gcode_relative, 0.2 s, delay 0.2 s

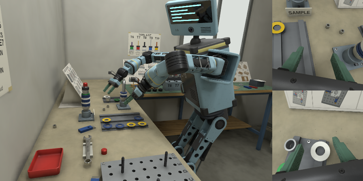R 673 -228 65, 62 35 -70, 49 -87 0, 67. L 533 103 93, 69 -16 -70, -23 -97 0, 64. Base. Camera 619 1209 463, -13 -96 -26, -99 12 4

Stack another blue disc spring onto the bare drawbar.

T2 G91 G1 X30.9 Y31.0 Z-7.7
